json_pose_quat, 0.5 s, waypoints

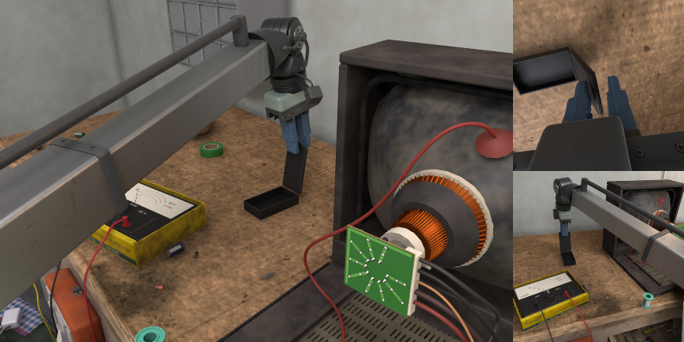R 500 -1101 120, 0 -17 -98, 0 -98 17, 22. Camera -160 -525 479, 73 -52 -43, -59 -80 -4
{"arm": {"position": [0.500, -1.101, 0.120], "rotation": [0.088, 0.996, 0.002, -0.001], "gripper": 0.022}}

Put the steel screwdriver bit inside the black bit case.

{"arm": {"position": [0.477, -1.069, 0.153], "rotation": [0.092, 0.986, -0.142, -0.002]}}
